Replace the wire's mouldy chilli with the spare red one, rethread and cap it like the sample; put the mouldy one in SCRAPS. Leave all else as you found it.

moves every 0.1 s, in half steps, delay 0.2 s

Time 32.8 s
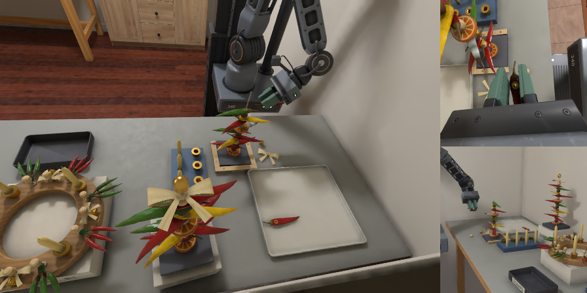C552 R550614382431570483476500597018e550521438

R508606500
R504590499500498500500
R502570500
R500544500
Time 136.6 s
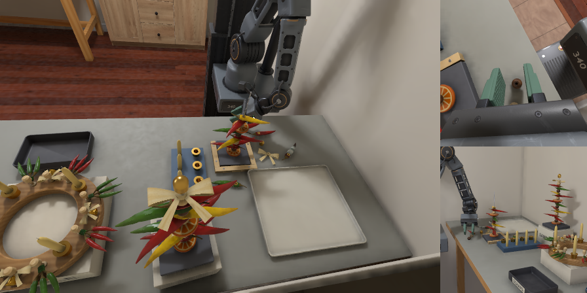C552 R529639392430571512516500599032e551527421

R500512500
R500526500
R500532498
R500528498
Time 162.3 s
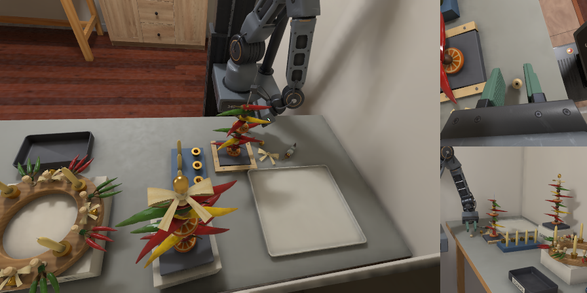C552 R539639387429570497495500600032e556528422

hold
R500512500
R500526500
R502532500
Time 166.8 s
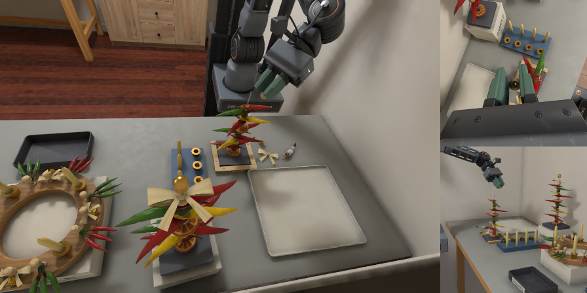C552 R532573345444571457439500579019e540519448

R472500535
R475500531
R483502523
R492508510
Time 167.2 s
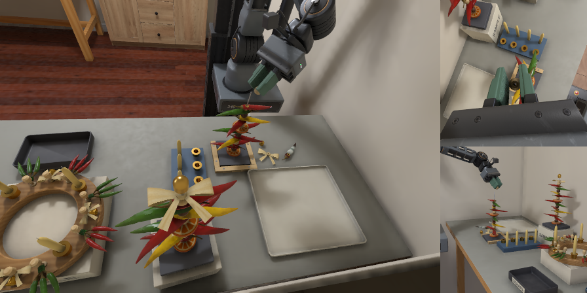C552 R527573351444571457439500579019e539519455

R497512503
R500518500
R502524498
R500540498
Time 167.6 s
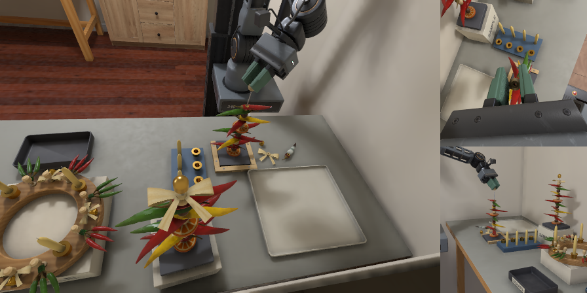C552 R526574353444571457439500579019e538519456

R500556500
R500550500
R500534500500500500513
R500518500
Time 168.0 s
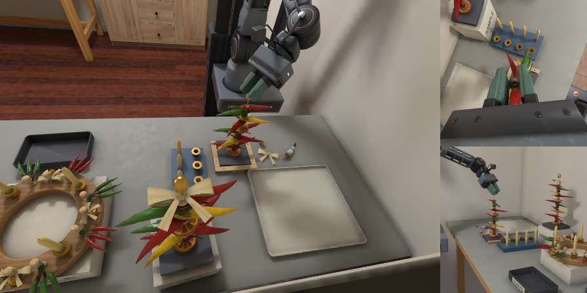C552 R526584353444571457439500579019e539519453

hold
hold
hold
hold
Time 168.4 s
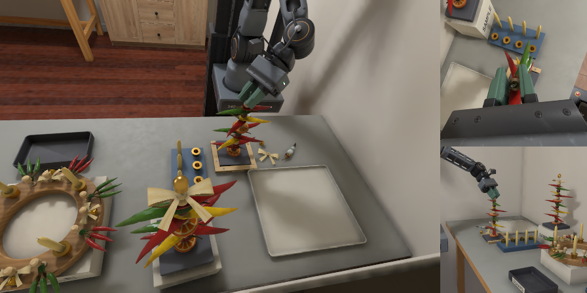C552 R526587353444571457439500579027e539519452

hold
hold
R500484500
R503468503
R519462515
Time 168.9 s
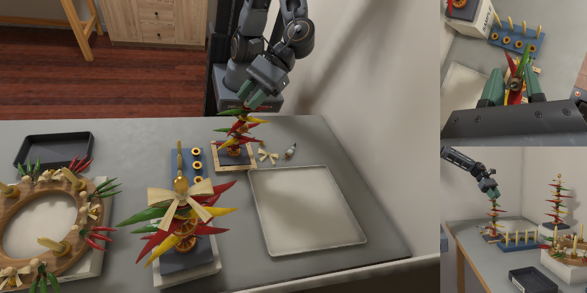C552 R526586353444571457439500579032e539519452

R539466527500500500494
R566482533500506500500
R588504530500514500500
R597526507502524500500
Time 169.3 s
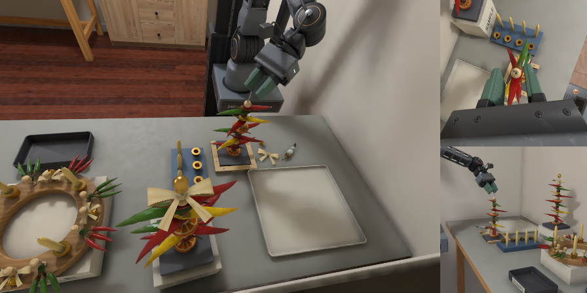C552 R534579358443570458440500580032e538519457

R595540488502532498500
R582554481500536498500
R565566486500538500500
R543580493500538500500
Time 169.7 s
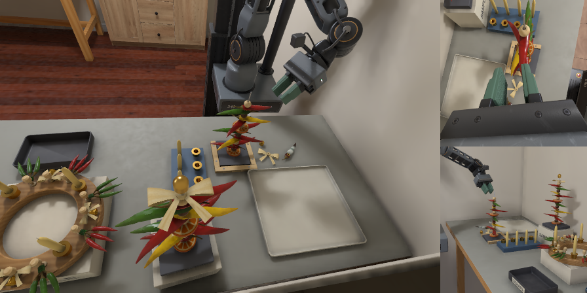C552 R553586358436571471459500591026e546520441

R523592497500538498500
R510598502500538498500
R503602503500536500500
R499602504500536500500
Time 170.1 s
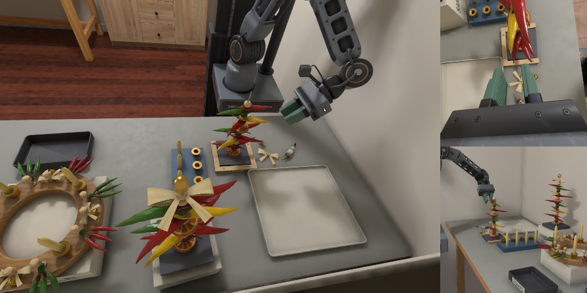C552 R560605357430571490486500599026e556527425

R499602506500536498500
R499600506500536498500
R501594504500534500500
R502572502500526500500
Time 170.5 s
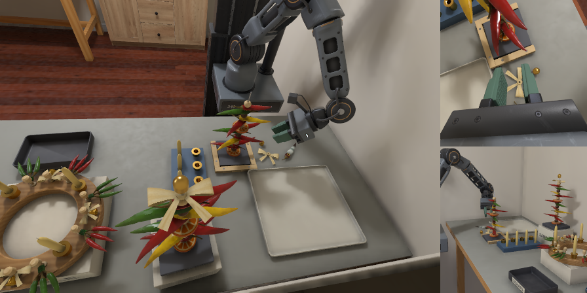C552 R560627358430571509513500599026e563537410

R502546502500516498500
R500520502
R500506500500502500500
R500500500
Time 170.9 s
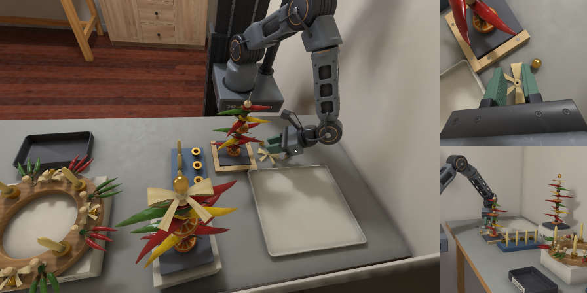C552 R560638359432571519526500596026e565543403

hold
R500502500
R500512500
R500524500
R498532500
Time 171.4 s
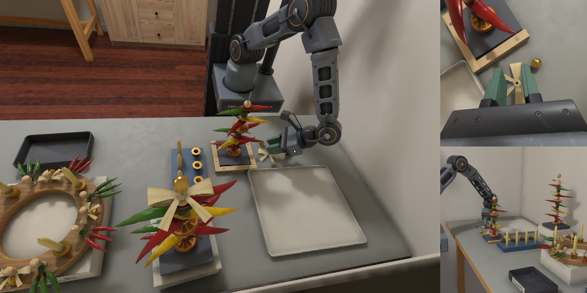C552 R560638359432570519527500596026e566544403

R498530500
R500518500
hold
hold
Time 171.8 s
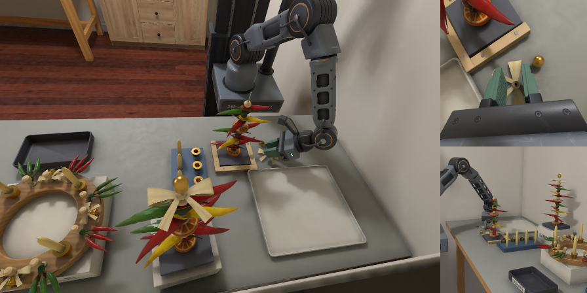C552 R559645359431570519527500596026e567547400

R500500500500500500485
hold
hold
hold
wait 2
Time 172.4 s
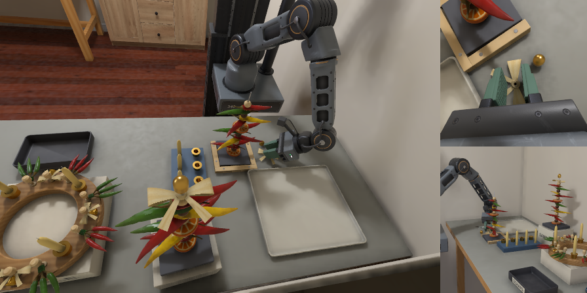C552 R560645359431570519526500596022e567547400

hold
hold
R500484500500498500500
R500462500500496500500
R500432498498492500500
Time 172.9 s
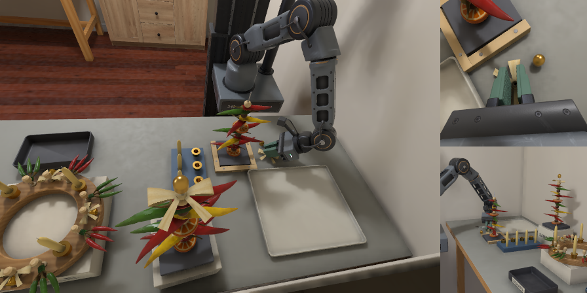C552 R560645359431570519526500596013e567546401

R498410498500490500500
R498396500500488500500
R498392500500488500500
R500390498500488500500
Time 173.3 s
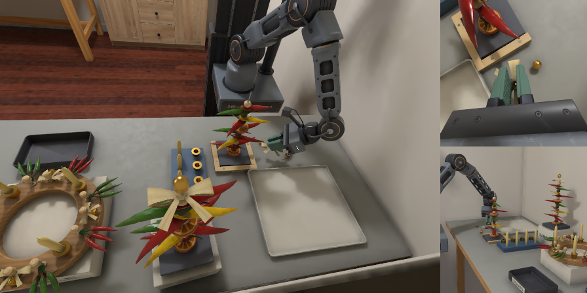C552 R560629359431571514520500598012e563537409

R500390498502488500500
R500390498502488500500
R498390500500488502500
R497390497500488502500
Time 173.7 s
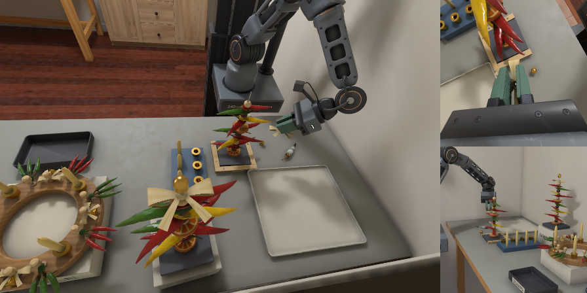C552 R560605358430571508511500599012e557529420

R491392496500488500500
R468406487500488500500
R440424476500486502500
R417452467500486502500
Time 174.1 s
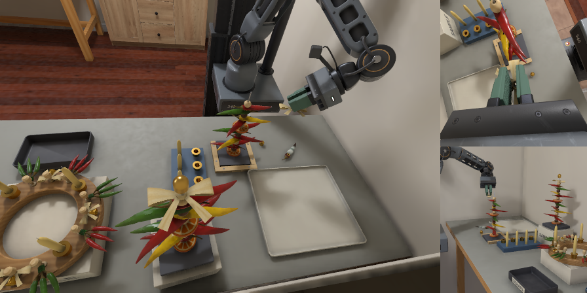C552 R558582357430571501502500600011e552524429

R404476462500488500500
R400488461500488500500
R405492465500490502500
R428496474500492502500
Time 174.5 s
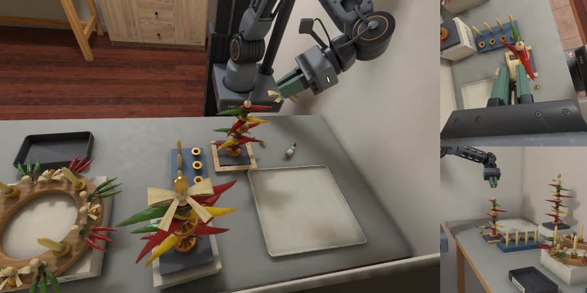C552 R540573350430571495493500600011e546523432

R453500481
R477500491500496500500
hold
hold
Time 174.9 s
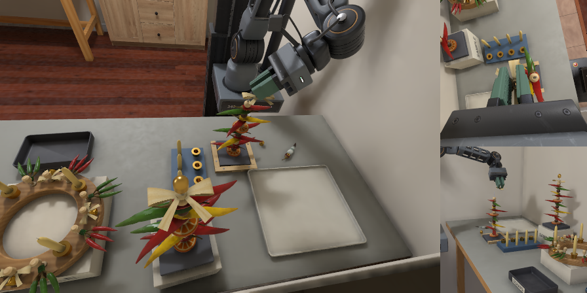C552 R527572345430571492488500599011e544522431

hold
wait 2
R500502500
hold
hold
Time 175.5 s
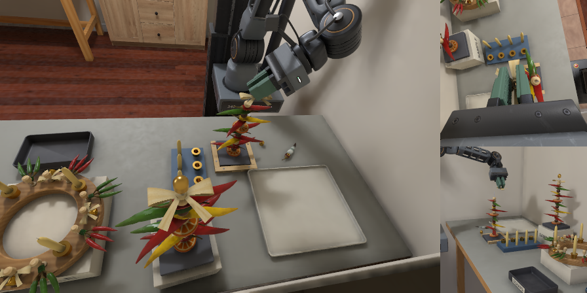C552 R526572345430571491487500599011e544522432

hold
R498500518
R496500536
R496498546
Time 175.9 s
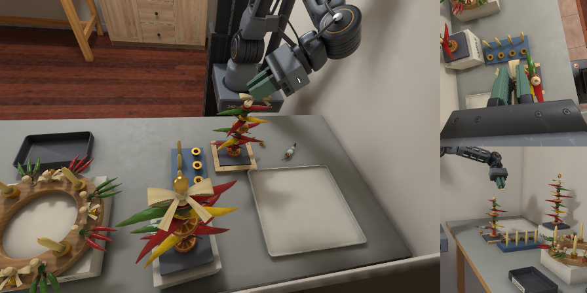C552 R526573347430571491487499599011e543522433

R497500542
R496506526
R498512510
R500516500
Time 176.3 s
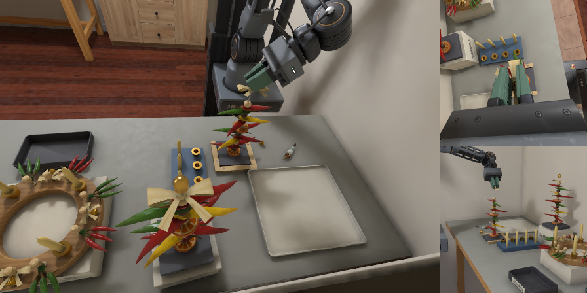C552 R525573355430571490487500599011e542520440

R500518500
R500526500
R500536500
R500534500
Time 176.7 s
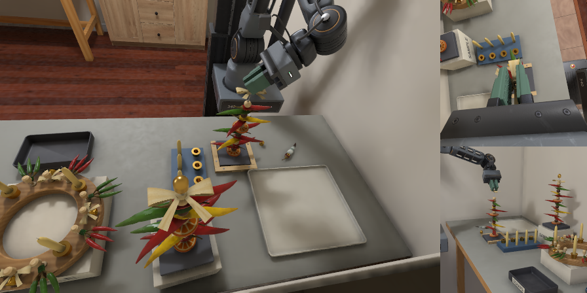C552 R525577355430571491487500599011e542520440

R500524500500500500514
R500512500
hold
hold
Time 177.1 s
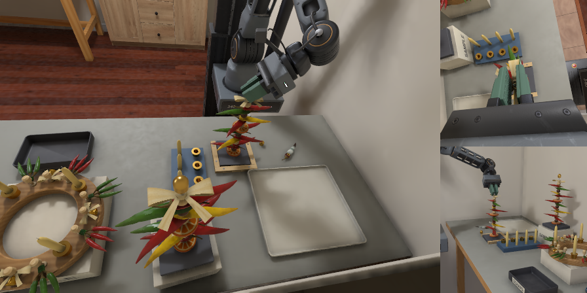C552 R525583355430571491487500599012e542521438

hold
hold
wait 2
R500486500
R506472499
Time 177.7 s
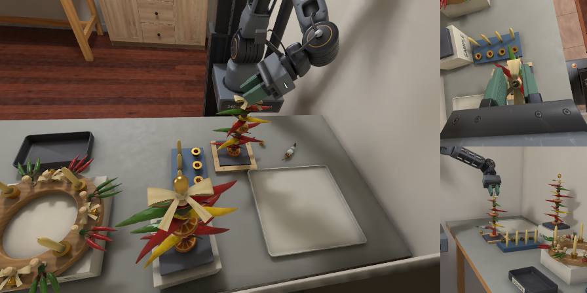C552 R525582355430571491487500599025e542521438

R532468505
R563474512500500500508
R585484525500498500500
R592494539500496500500
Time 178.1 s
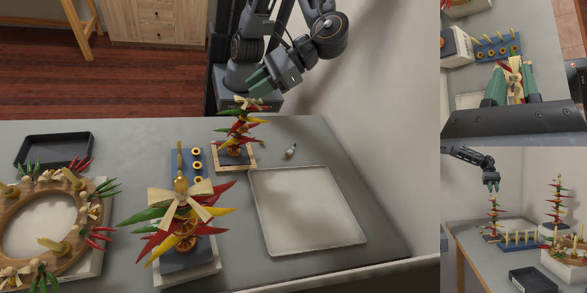C552 R532577356430571491487500599025e543521439

R587510550500492500500
R578530556500488500500
R554560543500486500500
R532588523500486498500
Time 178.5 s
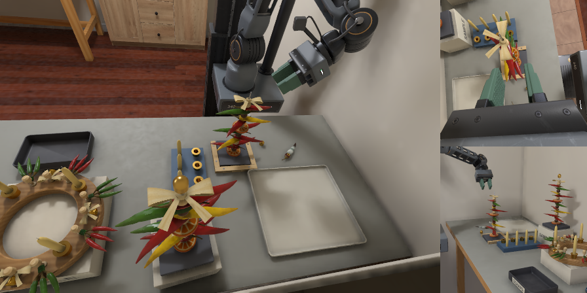C552 R550578366430570486481500598033e545520443

R512604509500486498500
R504608501500486500500
R500608498500486500500
R500608498500488498500
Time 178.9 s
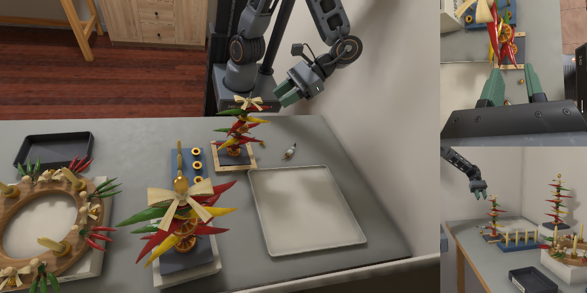C552 R554599369432570479471500596033e548521440

R500608500500488498500
R502606498500486500500
R502604498500486500500
R500596498500488498500
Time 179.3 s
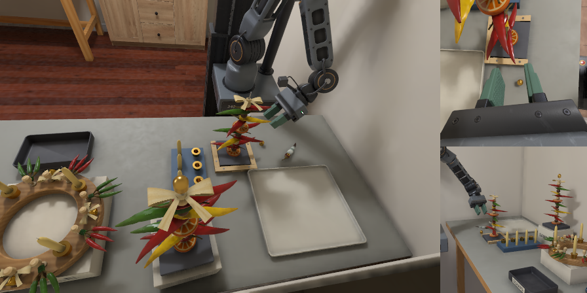C552 R555622368434570473462500592033e555525430

R500572498500492498500
R500546500500494500500
R502522500
R500506500
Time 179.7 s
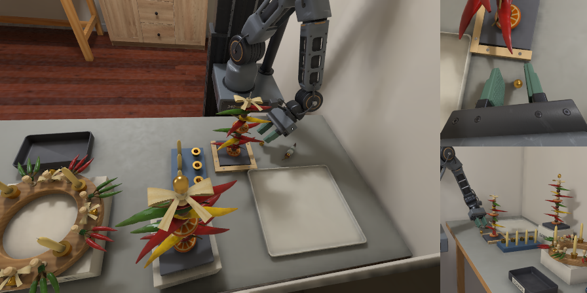C552 R555638368436570469456500590033e562530420

hold
hold
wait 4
R500512500
R500526500
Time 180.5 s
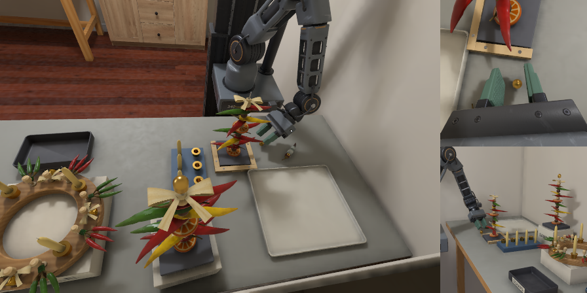C552 R555639368436570468455500590033e562531420

R500532500
R500528500
R500518500
hold
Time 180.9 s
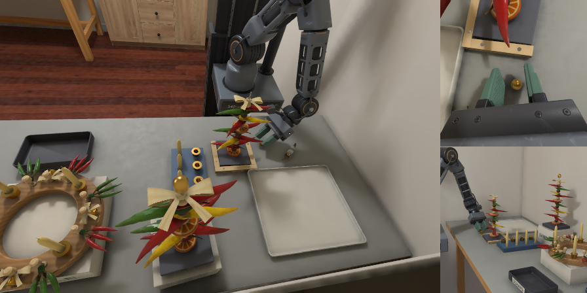C552 R555644368436570468455500590033e565534416

hold
R500500502500500498474
hold
R500500500500500500500
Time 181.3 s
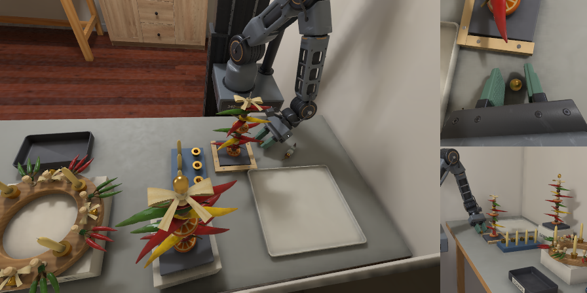C552 R555645368437570468455500590033e565534415

hold
hold
hold
hold
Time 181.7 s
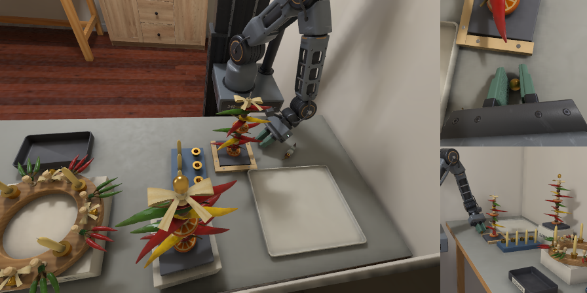C552 R555645368437571468455500590017e565534415

hold
R500484500
R500464500500498500500
R500436500500496500500
R500412500500494500500
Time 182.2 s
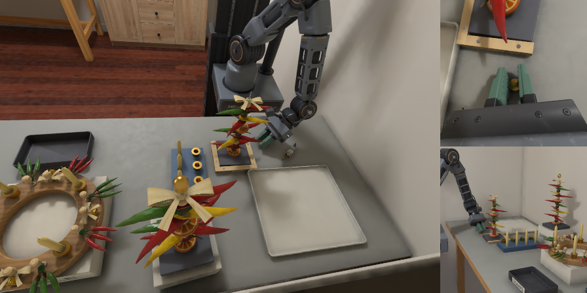C552 R555643368437571468455500589017e563532418

R500398500500494500500
R498394500500494502500
R498392498500494502500
R500392500500494500500
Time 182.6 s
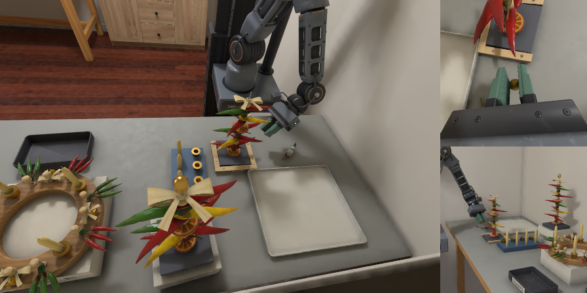C552 R555624368439571465451500587017e553523433

R500392500500496500500
R500392498500496500500
R498394498500494502500
R495396495500494502500
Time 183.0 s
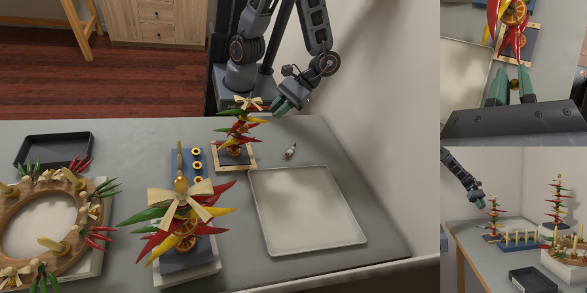C552 R555601368440571463448500585017e543520447

R482402482500494500500
R465416464500494500500
R445444445500494502500
R431470432500494502500
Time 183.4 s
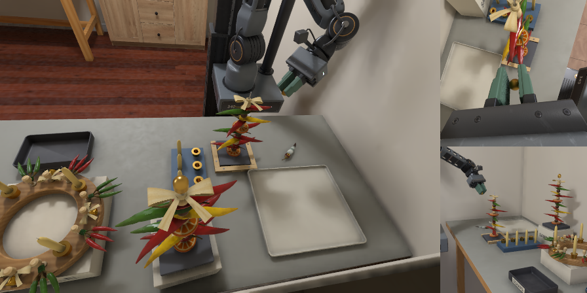C552 R552580365442571460444500583017e538519454

R428486429500494502500
R431490432498494502500
R448494448
R467498466498496500500
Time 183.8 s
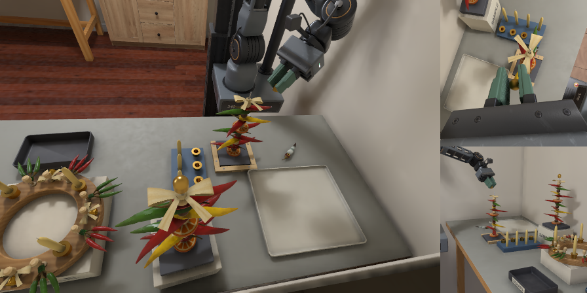C552 R538573352443571458441499580017e540519450

R485500484500498500500
R495500495
hold
hold
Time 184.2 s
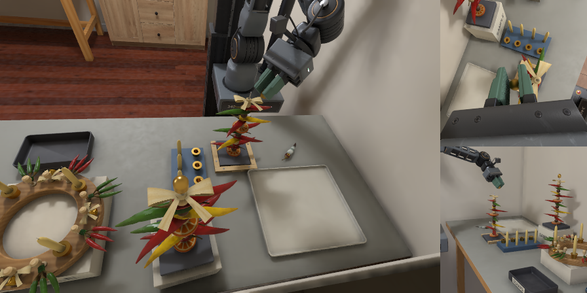C552 R532573345444571457439500579017e540519447

hold
hold
R500502500
hold
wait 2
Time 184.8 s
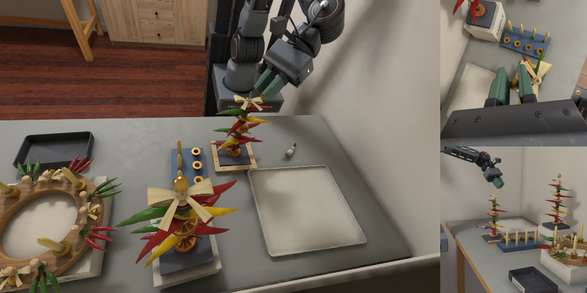C552 R532573345444571457439500579017e540519447

R496500507
R488500516
R477500528
R472500535
R477500532
